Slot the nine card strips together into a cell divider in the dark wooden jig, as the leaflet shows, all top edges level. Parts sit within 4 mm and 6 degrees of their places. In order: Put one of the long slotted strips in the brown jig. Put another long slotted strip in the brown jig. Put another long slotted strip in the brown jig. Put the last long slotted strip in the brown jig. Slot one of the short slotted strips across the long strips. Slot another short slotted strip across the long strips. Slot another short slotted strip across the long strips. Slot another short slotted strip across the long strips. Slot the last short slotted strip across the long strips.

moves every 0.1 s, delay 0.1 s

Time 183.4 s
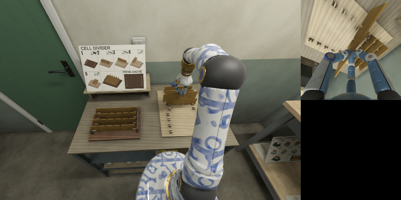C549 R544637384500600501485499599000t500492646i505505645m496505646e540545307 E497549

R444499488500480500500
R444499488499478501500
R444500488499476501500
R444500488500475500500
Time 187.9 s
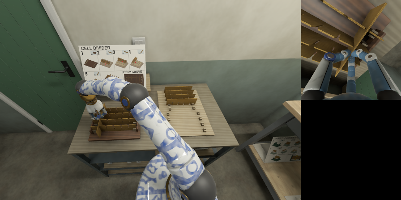C549 R418663356499600500400499496000t500492646i506505645m495505646e486575317 E497549

R500498500t500499500i501500500m499500500
R500498500t500499499i501500499m499500499
R500497500t500498499i502501499m499501499
R500496500t500497499m498501499
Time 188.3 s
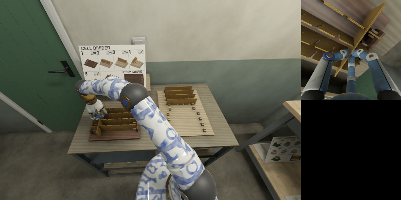C549 R418663356499600500400499496004t500489647i508506646m493506646e486575317 E497549

R501493500
R501486499t500499500i502500500m497501500
R503478500i502500501m496501500
R515470501500503500500t500500501i503500502m496500501
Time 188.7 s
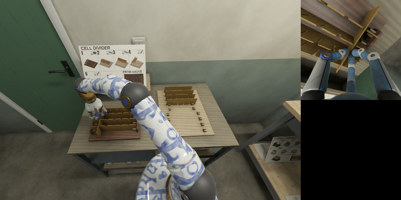C549 R419658355499600500400499496008t500486646i509507645m491507646e487573316 E497549

R530468503500506500500
R545475504500510500500
R553487505499514500500t500499500
R557495506499517500500
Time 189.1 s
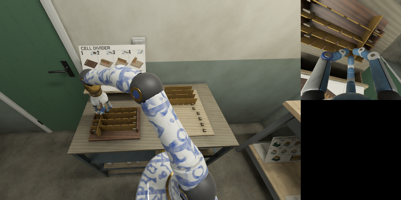C549 R432647357498600501400498507012t500486647i512507647m488507646e496562314 E497549

R559499506499519499500
R559500505499520499500
R558500506499522499500
R558500507499523499500
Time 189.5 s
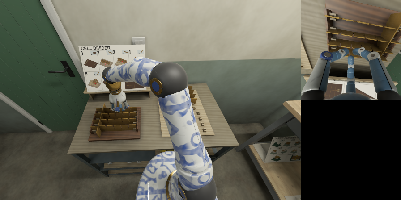C549 R457647359498600501406498534012t500485647i512507647m488507647e510551309 E497549

R557501508499524499500
R557501511499525500500
R557500512499525500500
R556500514499525499500
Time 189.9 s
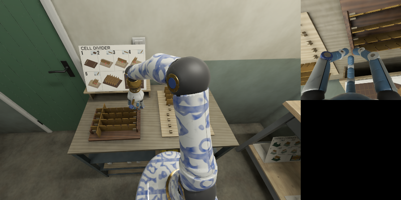C549 R481647364498600500424498566012t500485647i512507647m488507647e520545305 E497549

R555500516499525499500
R555500519500524499500
R555501520500524499500
R553501522500522499500
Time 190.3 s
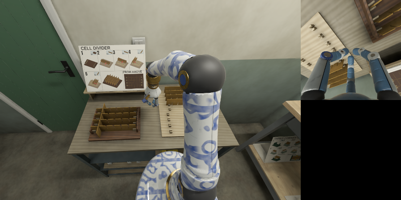C549 R504647371499600500452499588012t500485647i512507647m488507647e527543304 E497549

R552500524500521499500
R552500525500519499500
R551501526500517500500
R551501527500515500500
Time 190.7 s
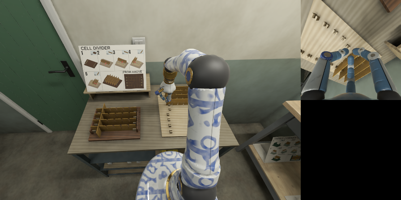C549 R527647381500600499481501598012t500485647i512507647m488507647e533546309 E497549

R551501528501512499500
R550502527501507499500
R547505525
R536510520501501500500
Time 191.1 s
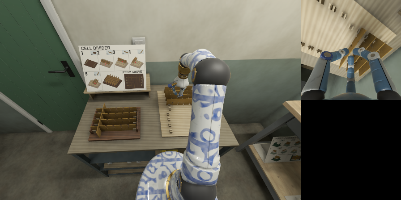C549 R548648393499600499495501600012t500485647i512507647m488507647e540553318 E497549

R523513513
R510510506
R503505502
hold
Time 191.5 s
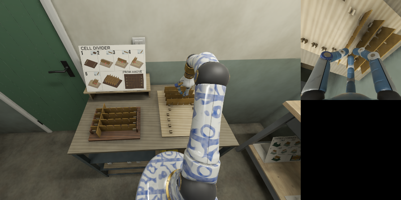C549 R556653398499600500496500600012t500485647i512507647m488507647e545559323 E497549

hold
hold
R500509500500500499500t500497500i503502500m497502500
R500518500
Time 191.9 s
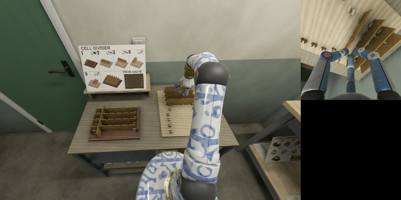C549 R556653398500600500496500600012t500485647i512507647m488507647e545559324 E497549

R499523500i503502500
R500523499
R500520499
R500516500
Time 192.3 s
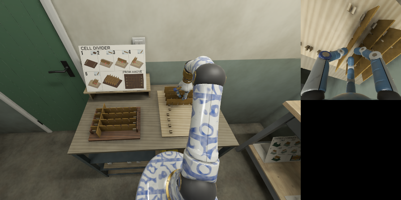C549 R556663398500600500496500600019t500482647i515509647m485509647e545562326 E497549

R500509500
hold
hold
hold
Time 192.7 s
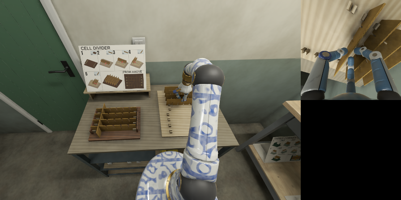C549 R556666398500600500496500600019t500482647i515509647m485509647e546564327 E497549

Rt500503500i497498500m502499500
Rt500505500i495497500m504497500
Rt500505500
Rt500505500i495497500m504497500
R500500500t500505500i495497500m505498500
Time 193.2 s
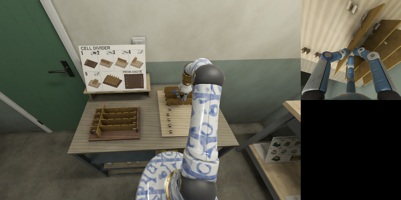C549 R556666398500600500496500600010t500487647i511507647m488507647e546564327 E497549

Rt500505500i495497500m505498500
Rt500500499i499499499m505497499
Rt500499499m505496499
Rt500503499i497497498m502498499
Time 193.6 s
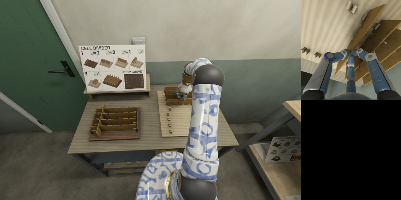C549 R556666398500600500496500600005t500489647i508506648m492505647e546564327 E497549

Rt500516493i482489489m515491489
Rt500527484i469482476m527484476
Rt500533476i464478463m535479463
R500498500i465479465m534479465
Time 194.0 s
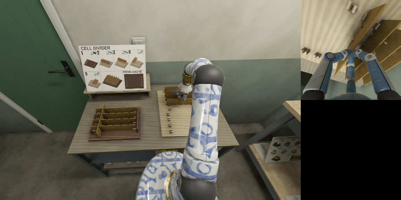C549 R556666398500600500496500600000t500491647i505504646m494504646e546564327 E497549

R500490500i466479465
R500479500m533480466
R500465500
R499456499
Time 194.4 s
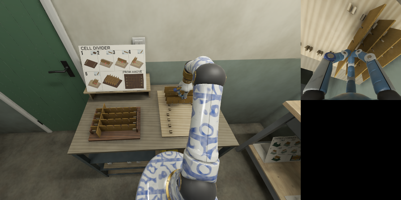C549 R556660398500600500496500600000t500492646i505504646m495504645e545562326 E497549

R495452497500498500500
R488453493499496500500
R474464485499493500500
R461476477500489500500
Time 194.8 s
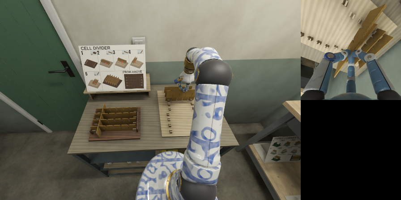C549 R553641396500600500492500600000t500492646i505504646m495504645e543555319 E497549

R454488472499484500500
R452494472499482500500
R452499473499480500500
R452500472499478500500
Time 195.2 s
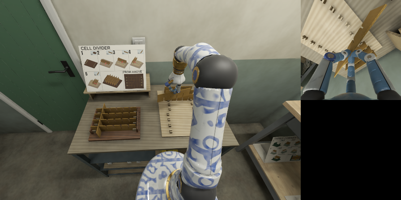C549 R534636384501600501469500595000t500492646i505504646m495504645e537546309 E497549

R451500473499476501500
R450499475499475501500
R451500477499475500500
R450500478499474500500
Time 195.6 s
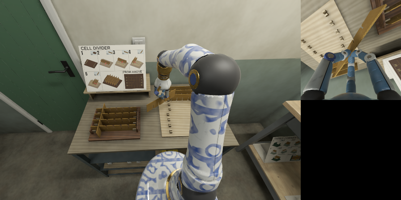C549 R513636373501600500438500578000t500492646i505504646m495504645e532541301 E497549

R449500481499474501500
R447499483500474501500
R446499485500475500500
R446500486499476500500
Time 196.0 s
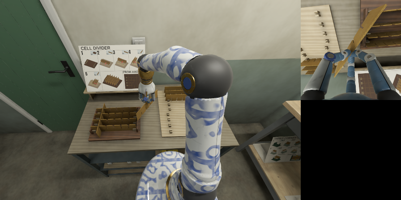C549 R491636365500600501413500549000t500492646i505504646m495504645e527540299 E497549

R447500489499477500500
R446500491500478501500
R445500492500480501500
R445500493500482501500
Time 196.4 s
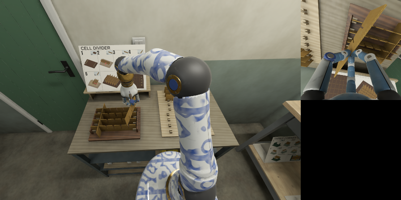C549 R468636360501600500402501518000t500492646i505504646m495504645e520544303 E497549

R445500495500485501500
R445500495500487501500
R445502495501492500500
R449504495501496500500
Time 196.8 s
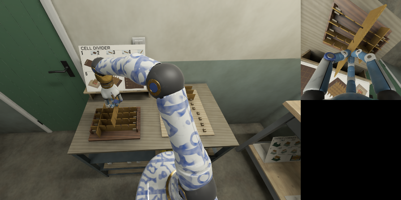C549 R445636358501600499400501497000t500492646i505504646m495504645e508551309 E497549

R460507496
R474510498
R488508499
R496504500
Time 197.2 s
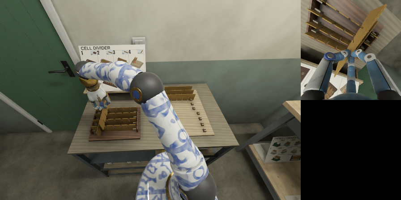C549 R429639356501600500400501495000t500492646i505504646m495504645e496560312 E497549

hold
R501500500500500501500
hold
hold
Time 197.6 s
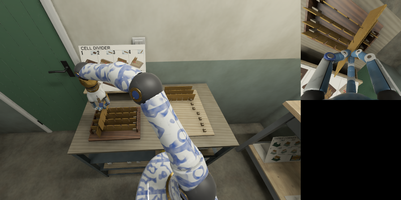C549 R429640356500600500400500495000t500492646i505504646m495504645e496561312 E497549

R501508500500500501500
R502516500500500502500
R502519500500500502500
R501517500
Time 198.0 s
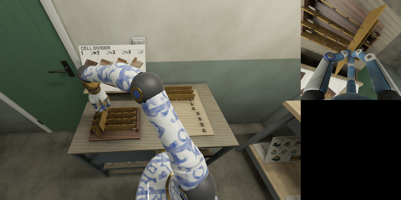C549 R430644356498600500400498495000t500492646i505504646m495504645e497561313 E497549

R501516500
R500515500
R500517500
R500519500
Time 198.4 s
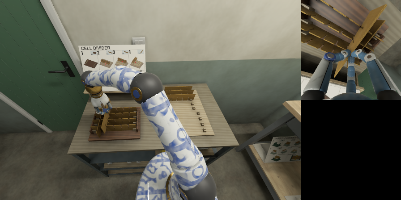C549 R430651356498600500400498495000t500492646i505504646m495504645e496562314 E497549

R500521500
R500521500
R500519500
R500516500
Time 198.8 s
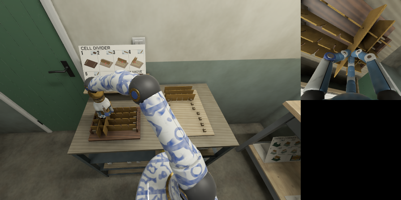C549 R430660356498600500400498495000t500492646i505504646m495504645e495565316 E497549

R500510500
hold
hold
hold
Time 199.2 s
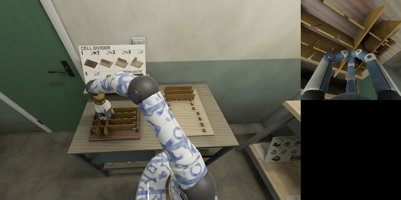C549 R430664356498600500400498495000t500492646i505504646m495504645e494567317 E497549

Rt500526482i470481471m529482472
R500498500t500512493i486491490m514491490
Rt500499500i500500501m500500501
R501498500t500499500i501501500m499501500
R501498500t500499500i501501500m499501500
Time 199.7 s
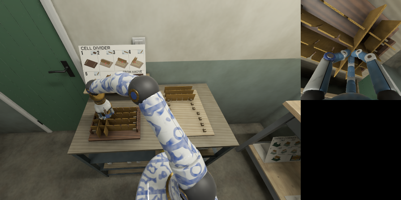C549 R430663356498600500400498495000t500490647i505505646m494505646e494567317 E497549

R500497500t500499499i501501499m499501499
R500496500t500497499i503501499m497501499e503500502
R500494499t500497499
R501487499
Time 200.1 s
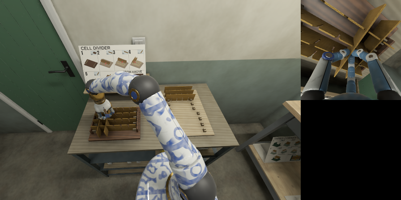C549 R430662356498600500400498495005t500488646i507506646m492506646e495566317 E497549

R502479500i503501500m498501500
R513471503500502500500i503501501m498500501
R526468505500506500500t500500501i503500501m498500501
R540475507499510500500m498500501
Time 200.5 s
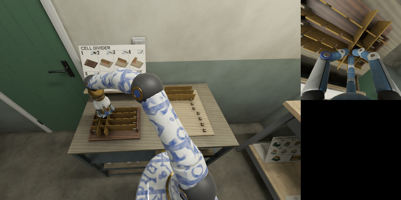C549 R432654357498600500400498496010t500486646i510507646m490507646e498562315 E497549

R549486508499513500500
R554495509499516499500
R555499510499519499500
R555500511499521499500
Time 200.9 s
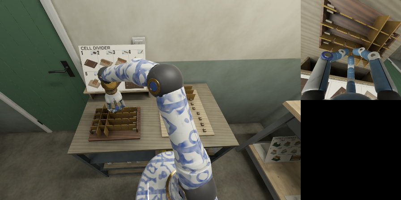C549 R451647360497600500401497514012t500486647i512507647m488507646e510552311 E497549

R554500511499522499500
R554500512499523499500
R554500513499524499500
R554501515500525499500
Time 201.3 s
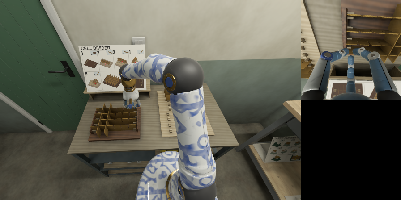C549 R474647365498600500411498545012t500486647i512507647m488507646e520547308 E497549

R553501517500526499500
R551500520500526499500
R550500521499525499500
R550500523500524500500
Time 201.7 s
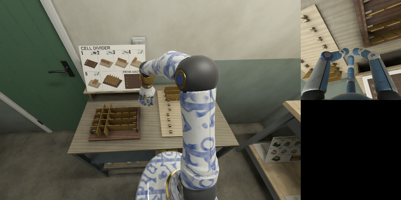C549 R496647372499600500434499575012t500486647i512507647m488507646e527545307 E497549

R550500525500524499500
R548501526500523499500
R546501528500521499500
R546500530500519499500
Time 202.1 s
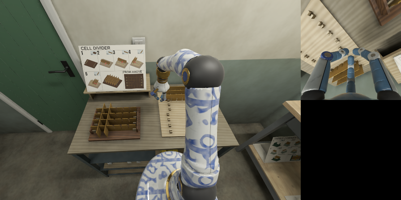C549 R517647383499600500464500593012t500486647i512507647m488507646e532548312 E497549

R546500531501517499500
R546501531501515500500
R545501531501512500500
R545503531501507499500
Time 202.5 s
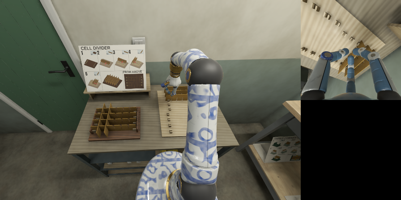C549 R536648396499600499489500599012t500486647i512507647m488507646e538555320 E497549

R541506529501503499500
R532510522
R521513514
R509510507
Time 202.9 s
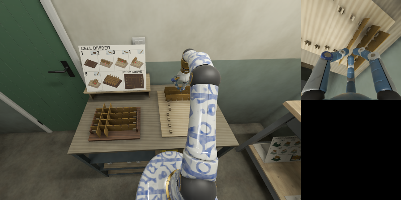C549 R553650408500600500496500600012t500486647i512507647m488507646e545566330 E497549

R502504502
R500501500
R500500500500500500500
hold
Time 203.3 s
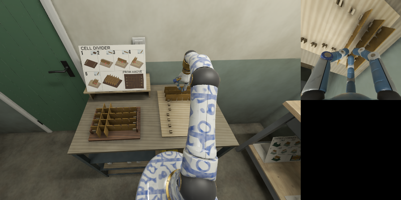C549 R556653410500600500496500600012t500486647i512507647m488507646e546569331 E497549

hold
R500508499t500498500i502501500m498501500
R500517499t500496500i503502500m497502500
R500522499i503502500
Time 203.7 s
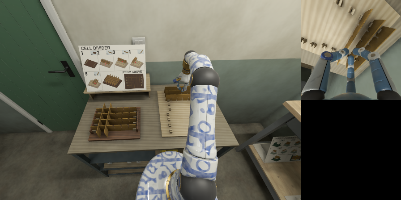C549 R556654410500600500496500600013t500485647i512507647m488507646e546569332 E497549

R500522499m498501500
R500520499
R500516500
R500509500
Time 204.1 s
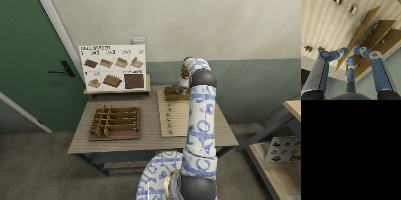C549 R556663409500600500496500600019t500482647i515509647m485509646e546572333 E497549

hold
R500500500
hold
Rt500504500i498499500m502499500
Rt500506500i496497500m504498500
